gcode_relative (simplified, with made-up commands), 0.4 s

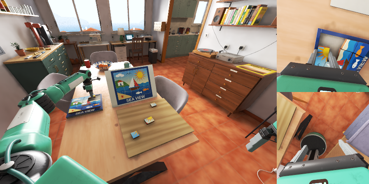R 425 -285 253, 0 0 -100, 0 -100 0, 110. L 606 709 41, 0 0 -100, -69 -72 0, 39. Base. Camera 135 38 580, 74 34 -58, 41 -91 0

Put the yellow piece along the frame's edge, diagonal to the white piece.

T2 G91 G1 X-0.1 Y1.6 Z-8.1 A0.0 B0.0 C0.0 S26.2
